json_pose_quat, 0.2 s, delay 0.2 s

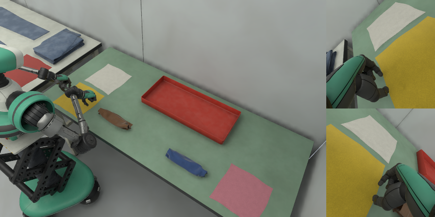R 418 -96 41, 0 -1 -100, 100 2 0, 15, tips 15 25 124, 16 66 125, 6 43 74, -10 41 66, -21 39 60. L 418 133 39, -1 -1 -100, -100 2 1, 17, tips 15 -24 124, 15 -68 125, 7 -44 74, -10 -40 66, -22 -39 60. Base. Camera -229 -1110 1274, 55 36 -76, 57 -82 3
{"right": {"position": [0.418, -0.096, 0.041], "rotation": [0.003, 0.701, 0.713, -0.001], "gripper": 0.015, "thumb": [0.015, 0.025, 0.124], "index": [0.016, 0.066, 0.125], "middle": [0.006, 0.043, 0.074], "ring": [-0.010, 0.041, 0.066], "little": [-0.021, 0.039, 0.060]}, "left": {"position": [0.418, 0.133, 0.039], "rotation": [0.007, 0.699, -0.715, -0.001], "gripper": 0.017, "thumb": [0.015, -0.024, 0.124], "index": [0.015, -0.068, 0.125], "middle": [0.007, -0.044, 0.074], "ring": [-0.010, -0.040, 0.066], "little": [-0.022, -0.039, 0.060]}, "base": [0.000, 0.000, 0.000]}

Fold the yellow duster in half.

{"right": {"position": [0.418, -0.097, 0.030], "thumb": [0.015, 0.026, 0.124], "index": [0.015, 0.068, 0.125], "middle": [0.006, 0.043, 0.075], "ring": [-0.010, 0.040, 0.066], "little": [-0.021, 0.038, 0.060]}, "left": {"position": [0.418, 0.132, 0.028], "rotation": [0.006, 0.702, -0.712, 0.000], "gripper": 0.016, "thumb": [0.015, -0.025, 0.124], "middle": [0.006, -0.044, 0.074], "little": [-0.021, -0.039, 0.060]}}
